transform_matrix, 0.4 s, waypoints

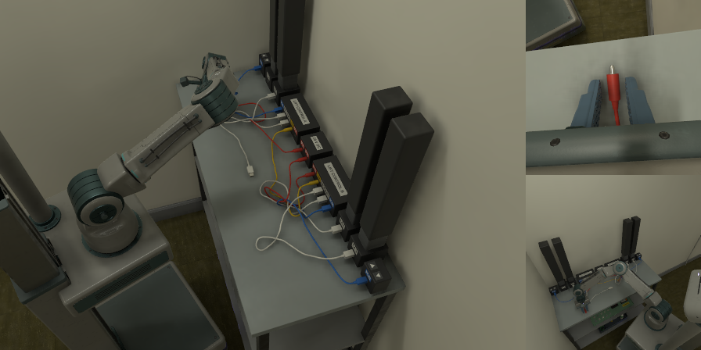R 521 297 16, -29 10 -95, 35 94 0, 25. Base. Camera -1 -788 1168, 37 50 -78, 81 -59 0
matrix: -0.890 0.352 -0.289 0.521 0.337 0.936 0.104 0.297 0.307 -0.004 -0.952 0.016; gripper: 0.025
base: 0.000 0.000 0.000

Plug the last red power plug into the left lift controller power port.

matrix: -0.890 0.352 -0.288 0.521 0.336 0.936 0.104 0.296 0.307 -0.004 -0.952 0.021; gripper: 0.000
